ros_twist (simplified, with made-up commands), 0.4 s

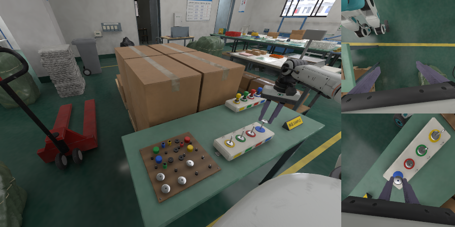R 293 -743 107, 0 1 -100, 91 41 0, 32. L 417 341 281, 0 0 -100, 0 100 0, 128. Base. Camera 142 -50 527, 66 -46 -59, -58 -82 0

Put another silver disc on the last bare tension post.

right_twist: {linear: {x: 0.000, y: -0.005, z: -0.003}, angular: {x: -0.01, y: -0.01, z: -0.02}}
right_gripper: {position: 0.027}
left_twist: {linear: {x: 0.000, y: 0.000, z: 0.000}, angular: {x: 0.00, y: 0.00, z: 0.00}}
left_gripper: {position: 0.128}
cmd_vel: {linear: {x: 0.000, y: 0.000}, angular: {z: 0.000}}
